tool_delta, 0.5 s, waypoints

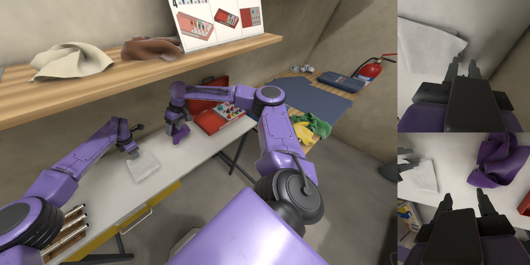R -130 496 465, -22 97 -13, 58 24 78, 60. L -333 584 378, -6 100 5, -71 -7 70, 28. Base. Head -38 48. Camera 616, 0 74 67, 100 0 0

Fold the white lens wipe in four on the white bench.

R500500500500500500500 L532495451493500500500 B500500500
